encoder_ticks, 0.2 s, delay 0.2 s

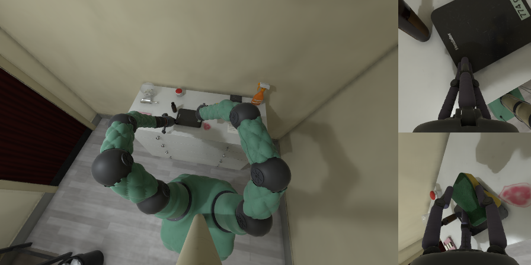R joints -24 44 38 72 -115 31 -28, 667 85 145, 71 5 -70, -31 -87 -38, 49. L joints 30 20 67 57 77 21 -108, 593 293 33, 59 -33 -74, -11 -94 33, 2. Torso joints 354. Camera 38 12 946, 46 8 -88, 17 -99 0
1770,2544,2481,2872,740,2405,1731,49,2394,2277,2812,2699,2927,2287,822,2,354

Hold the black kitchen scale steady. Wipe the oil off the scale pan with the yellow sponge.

1798,2521,2457,2900,804,2418,1689,48,2394,2284,2812,2696,2927,2283,823,0,354
